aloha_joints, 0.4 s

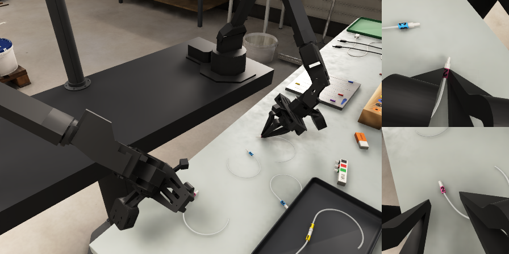R joints 43 32 91 41 37 105, 399 -36 48, 2 57 -82, 100 -2 1, 38. L joints 12 28 109 35 65 41, 377 297 12, -35 -46 -82, -78 62 -1, 6. Camera 729 -308 572, -58 52 -63, 66 75 0
[0.203, 0.482, 1.911, 0.613, 1.128, 0.722, 0.08, 0.758, 0.567, 1.592, 0.724, 0.650, 1.834, 0.58]

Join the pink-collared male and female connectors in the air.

[0.203, 0.482, 1.911, 0.613, 1.128, 0.722, 0.00, 0.760, 0.566, 1.594, 0.729, 0.646, 1.829, 0.46]
